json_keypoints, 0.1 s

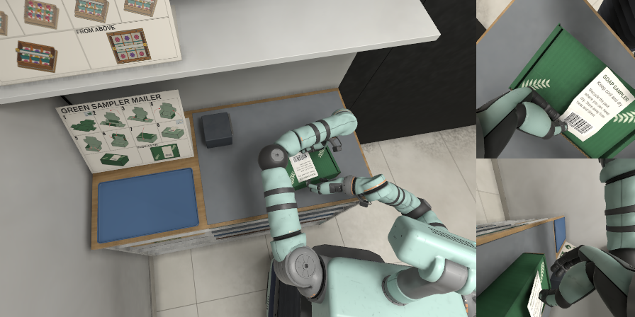R 398 152 131, 53 34 -78, -43 90 9, 34, tips 12 16 104, 17 63 105, 3 63 105. L 530 189 92, -32 78 -54, -27 47 84, 0, tips 13 -32 105, 15 -40 105, 5 -37 56. Base. Camera 74 389 1060, 38 5 -93, 13 -99 0
{"right": {"points": [334.6, 111.9, 224.7, 409.9, 128.2, 128.9, 386.7, 176.4, 133.9], "thumb": [12.4, 16.3, 104.2], "index": [17.3, 62.7, 104.8], "middle": [3.2, 62.6, 105.3]}, "left": {"points": [568.1, 95.4, 156.5, 527.2, 193.6, 100.0, 532.5, 184.2, 83.2], "thumb": [13.2, -31.6, 104.6], "index": [14.7, -40.3, 104.6], "middle": [5.2, -36.6, 55.6]}, "base": [0.0, 0.0, 0.000]}

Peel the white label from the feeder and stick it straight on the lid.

{"right": {"points": [346.0, 117.9, 218.2, 421.2, 134.3, 122.4, 398.2, 182.2, 127.4], "thumb": [12.6, 16.1, 104.2]}, "left": {"points": [569.6, 96.0, 156.9, 528.2, 194.1, 100.5, 533.7, 184.5, 83.5], "thumb": [14.8, -37.9, 102.9], "index": [14.8, -37.9, 103.4], "middle": [5.2, -37.1, 55.2]}, "base": [-0.1, 0.0, 0.000]}
